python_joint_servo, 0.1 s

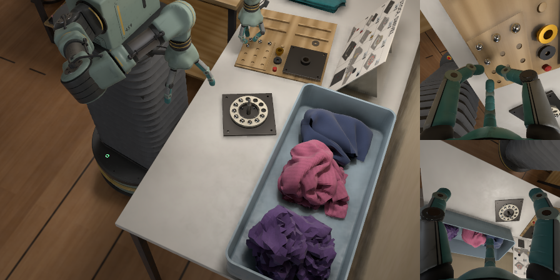R joints 116 38 -86 102 -114 132 110, 443 -181 1117, 0 0 -100, 0 100 0, 142, tips 0 -82 147, 71 41 147, -71 41 147. L joints 84 67 -92 125 -129 103 46, 383 321 853, 0 0 -100, 94 33 0, 26, tips 0 21 146, 18 -10 146, -18 -10 146. Torso joints 312. Base. Camera 1000 -848 2110, -32 45 -83, 83 55 -2
right.servo_j([2.021, 0.665, -1.496, 1.783, -1.985, 2.307, 1.914])
right.gripper.move(0.142)
right.move_thumb(0.000, -0.082, 0.147)
right.move_index(0.071, 0.041, 0.147)
right.move_middle(-0.071, 0.041, 0.147)
left.servo_j([1.466, 1.168, -1.605, 2.189, -2.246, 1.793, 0.803])
left.gripper.move(0.026)
left.move_thumb(0.000, 0.021, 0.146)
left.move_index(0.018, -0.010, 0.146)
left.move_middle(-0.018, -0.010, 0.146)
torso.move(0.312)
base.move(0.000, 0.000, 0.000)

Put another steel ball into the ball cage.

right.servo_j([2.021, 0.664, -1.497, 1.782, -1.986, 2.307, 1.913])
left.servo_j([1.403, 1.188, -1.625, 2.181, -2.273, 1.720, 0.776])
left.move_thumb(0.000, 0.020, 0.147)
